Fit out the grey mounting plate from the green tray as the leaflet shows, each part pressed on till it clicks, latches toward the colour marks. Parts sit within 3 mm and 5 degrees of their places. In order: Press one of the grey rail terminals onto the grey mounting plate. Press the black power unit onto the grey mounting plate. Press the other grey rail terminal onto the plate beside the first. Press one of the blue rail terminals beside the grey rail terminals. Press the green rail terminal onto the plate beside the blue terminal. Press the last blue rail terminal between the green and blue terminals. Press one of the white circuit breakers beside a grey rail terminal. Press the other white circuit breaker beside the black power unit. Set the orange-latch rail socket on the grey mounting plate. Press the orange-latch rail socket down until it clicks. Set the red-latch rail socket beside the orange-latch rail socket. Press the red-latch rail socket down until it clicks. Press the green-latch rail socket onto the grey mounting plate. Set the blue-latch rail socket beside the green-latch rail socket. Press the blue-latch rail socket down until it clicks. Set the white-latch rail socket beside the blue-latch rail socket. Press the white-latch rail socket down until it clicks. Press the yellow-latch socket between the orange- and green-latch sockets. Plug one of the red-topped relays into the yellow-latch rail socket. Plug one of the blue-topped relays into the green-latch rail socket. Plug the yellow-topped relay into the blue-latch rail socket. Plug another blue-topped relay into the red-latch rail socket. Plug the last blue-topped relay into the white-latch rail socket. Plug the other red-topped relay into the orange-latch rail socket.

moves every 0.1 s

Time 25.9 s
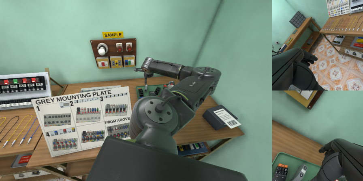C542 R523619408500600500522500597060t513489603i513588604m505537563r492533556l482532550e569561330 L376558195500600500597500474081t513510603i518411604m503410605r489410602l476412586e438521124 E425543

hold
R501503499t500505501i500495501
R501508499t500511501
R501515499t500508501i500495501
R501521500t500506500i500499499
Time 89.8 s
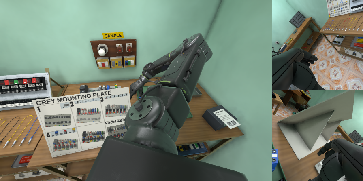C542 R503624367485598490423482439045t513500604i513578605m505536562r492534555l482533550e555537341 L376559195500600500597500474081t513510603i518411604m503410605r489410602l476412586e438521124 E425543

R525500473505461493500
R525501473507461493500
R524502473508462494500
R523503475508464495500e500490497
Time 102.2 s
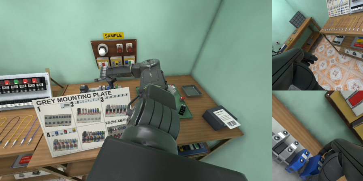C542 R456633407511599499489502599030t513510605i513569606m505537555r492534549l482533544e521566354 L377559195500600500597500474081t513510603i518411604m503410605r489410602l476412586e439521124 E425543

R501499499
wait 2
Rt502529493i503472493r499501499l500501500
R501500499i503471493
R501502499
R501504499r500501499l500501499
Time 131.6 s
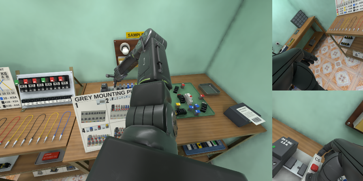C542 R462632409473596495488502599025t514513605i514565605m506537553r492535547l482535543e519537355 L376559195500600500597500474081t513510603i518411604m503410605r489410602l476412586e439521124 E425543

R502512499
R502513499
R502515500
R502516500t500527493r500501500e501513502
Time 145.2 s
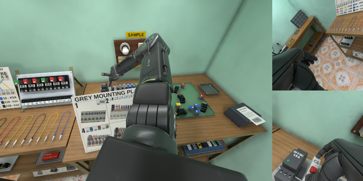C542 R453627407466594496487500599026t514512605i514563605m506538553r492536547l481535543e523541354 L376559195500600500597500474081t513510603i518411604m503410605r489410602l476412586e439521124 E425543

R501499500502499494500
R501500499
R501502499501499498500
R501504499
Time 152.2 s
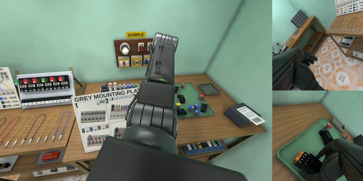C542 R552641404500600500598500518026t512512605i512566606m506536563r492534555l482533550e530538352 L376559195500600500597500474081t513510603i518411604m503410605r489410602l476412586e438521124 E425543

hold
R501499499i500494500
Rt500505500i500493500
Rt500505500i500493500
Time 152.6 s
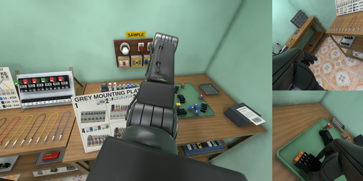C542 R552641404500600500598500518016t512519605i512559606m506536563r492534555l482533550e530538352 L376559195500600500597500474081t513510603i518411604m503410605r489410602l476412586e438521124 E425543

Rt500505500i500497500
Rt501511497i502488496m500500499r500500499l500500499
Rt502521493i504477492m500500497r500500497l500500498
Rt503530488i505470486
Ri505471487m500500497l501500498
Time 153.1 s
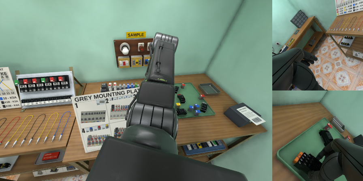C542 R552641404499600500598500518013t512521604i513556605m506536560r492534553l482533548e530538352 L376559195500600500597500474081t513510603i518411604m503410605r489410602l476412586e438521124 E425543

R501496499i504470487m500500497r500500498l501500498
R501490499r500500498
R498482498500498500500t505529488m500500497r500500498l500500498
R494474497500494500500
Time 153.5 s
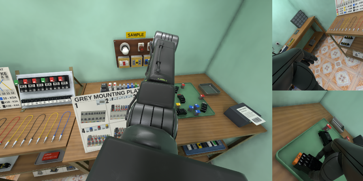C542 R552639404500600500598500518013t511521604i514557606m506536557r492534551l482533546e530536352 L376559195500600500597500474081t513510603i518411604m503410605r489410602l476412586e438521124 E425543

R487472495500487500500i504470486m500500497r500500498l500500498
R478476493501479500500
R469483490500471500500
R462489489500465500500t504529489m500501498r500501498l500501499
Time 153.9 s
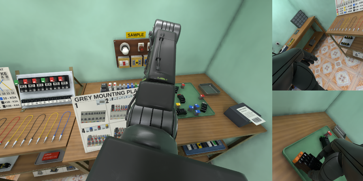C542 R546631403500600501593500537013t513521604i512556605m506536554r492534549l482533545e528526350 L376559195500600500597500474081t513510603i518411604m503410605r489410602l476412586e438521124 E425543

R459493488500463501500
R458495487500462501500
R458496487500461501500
R458498487500461500500
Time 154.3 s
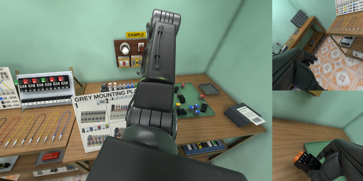C542 R533629399500600501569500572014t514521604i512556605m506537553r492534548l482534544e526519347 L376559195500600500597500474081t513510603i518411604m503410605r489410602l476412586e439521124 E425543

R458499487500461500500t502529489i506471487r499501499l500501499
R458499488500461501500
R458499489500461501500
R458499489500461501500e511500497
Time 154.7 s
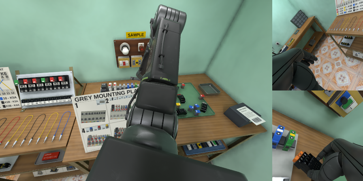C542 R519629395500600500532500595014t514521604i512556605m506537553r491535547l482535543e529518346 L376559195500600500597500474081t513510603i518411604m503410605r489410602l476412586e439521124 E425543

R459499488501461501500t501529489r500501500e510502498
R459499488501461500500e510503499
R458498488501461500500e512504499
R458498489500461500500e511507500
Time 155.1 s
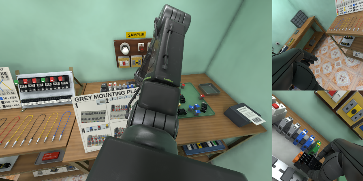C542 R505629392500600500489500599014t514521604i512556605m506537553r491536547l482535543e532518345 L376559195500600500597500474081t513510603i518411604m503410605r489410602l476412586e439521124 E425543

R459499489500461501500e510508501
R459499489500461501500
R459499489500461501500
R459499489501461500500
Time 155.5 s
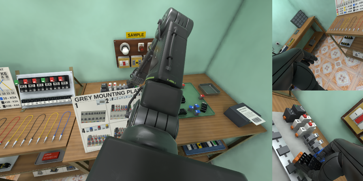C542 R491629388500600500448500586014t513521604i512556605m506537553r491536547l482535543e534521346 L376559195500600500597500474081t513510603i518411604m503410605r489410602l476412586e439521124 E425543

R458499489501461500500
R458499489501461501500
R458499489500461501500
R458499490500461501500
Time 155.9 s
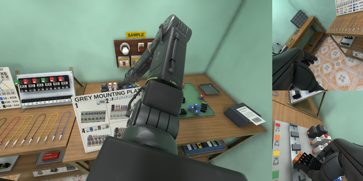C542 R478629385500600500417500556014t513521604i512556605m506537553r491536547l482535543e535526348 L376559195500600500597500474081t513510603i518411604m503410605r489410602l476412586e439521124 E425543

R458500490500461500500
R458500489500461500500t501529489i506470487
R460502489500463500500
R464503490500466501500
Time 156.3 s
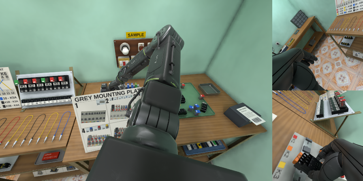C542 R466629382500600500402500520014t512521604i512556605m506537553r491536547l482535543e532534351 L376559195500600500597500474081t513510603i518411604m503410605r489410602l476412586e439521124 E425543

R471507492500472501500
R479512494500480501500
R488513496501488501500
hold
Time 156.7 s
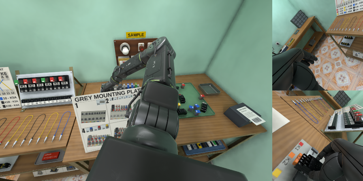C542 R456633379500600499401500489014t511521604i512556605m506537553r491536547l482535543e529545354 L376559195500600500597500474081t513510603i518411604m503410605r489410602l476412586e439521124 E425543

hold
R500500499500500500500
hold
R501499499
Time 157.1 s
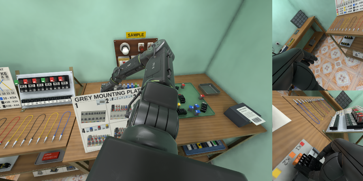C542 R455634379500600500401500487014t511521604i512556605m506537553r491536547l482535543e529546354 L376559195500600500597500474081t513510603i518411604m503410605r489410602l476412586e439521124 E425543

Rt505529489
Rt505531488i506469486
R501499499498501501500t505532487i506468485
R501499499496502503500
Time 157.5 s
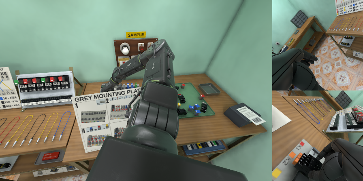C542 R455634379500600500401500487014t512521604i512556605m506537553r491536547l482535543e529546354 L376559195500600500597500474081t513510603i518411604m503410605r489410602l476412586e439521124 E425543

R500500499495503504500
R500500500495503504500
hold
R500500499497501502500
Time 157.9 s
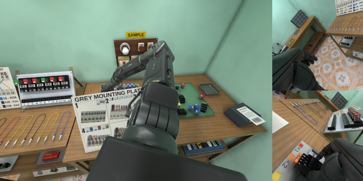C542 R455634379496600494401495491014t511521604i513556606m506537553r491536547l482535543e529547354 L376559195500600500597500474081t513510603i518411604m503410605r489410602l476412586e439521124 E425543

R501502499
R501504499
R501506499
R501506499
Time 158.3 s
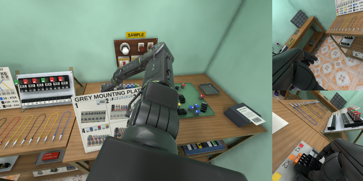C542 R455635379495600492401494491014t511521604i513556606m506537553r491536547l482535543e529549354 L376559195500600500597500474081t513510603i518411604m503410605r489410602l476412586e439521124 E425543

R501507499
R501507499
R501507499t506532487
R501506499
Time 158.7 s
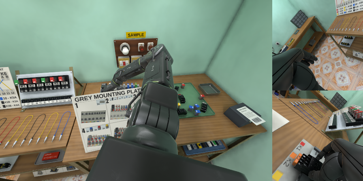C542 R455638379495600492401494491014t511521604i513556606m506537553r491536547l482535543e528551354 L376559195500600500597500474081t513510603i518411604m503410605r489410602l476412586e439521124 E425543

R501507499
R501509498
R501511498
R501512498
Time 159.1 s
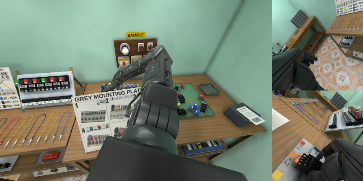C542 R454639380494600493401494491014t512521604i513556605m506537553r491536547l482535543e528552355 L376559195500600500597500474081t513510603i518411604m503410605r489410602l476412586e438522124 E425543

R501513498
R501514499
R501516499t504532487
R501517499
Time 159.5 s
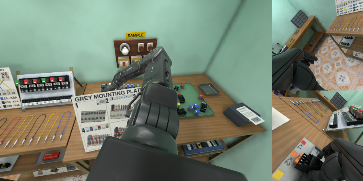C542 R454640380494600493401494491013t512521604i513556605m506537553r491536547l482535543e527554355 L376560195500600500597500474081t513510603i518411604m503410605r489410602l476412586e438522125 E425543

R501499500
hold
R500498501500500500500
R501499500
